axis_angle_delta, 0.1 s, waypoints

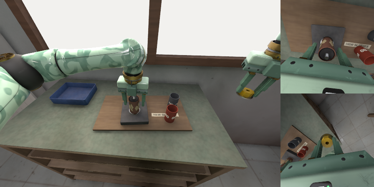R 536 -334 192, 0 0 -100, -43 -90 -1, 33. L 535 66 92, 0 1 -100, 0 -100 -1, 66. Base. Head 6 41. Camera 228 8 414, 75 8 -66, 10 -99 0

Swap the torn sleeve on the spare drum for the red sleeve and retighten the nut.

right position: 0.0 0.0 0.0; gripper: 0.0
left position: 0.0 0.0 0.1; rotation: -0.96 -0.27 0.10 0.4; gripper: 3.9
base: 0.0 0.0 0.0
head: 0.6 -0.3
